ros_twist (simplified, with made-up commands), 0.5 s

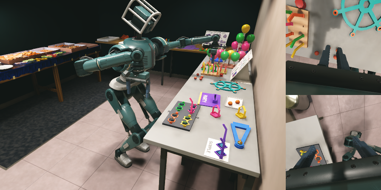R 356 -386 920, 0 0 -100, -97 -24 0, 100. L 364 629 884, 2 0 -100, 30 -96 1, 19. Base. Camera 976 -1097 1349, -58 70 -42, 77 64 1

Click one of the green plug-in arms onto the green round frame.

right_twist: {linear: {x: 0.000, y: 0.000, z: 0.000}, angular: {x: 0.00, y: 0.00, z: 0.00}}
right_gripper: {position: 0.100}
left_twist: {linear: {x: -0.108, y: 0.184, z: -0.058}, angular: {x: -0.01, y: 0.04, z: 0.02}}
left_gripper: {position: 0.019}
cmd_vel: {linear: {x: 0.000, y: 0.000}, angular: {z: 0.000}}
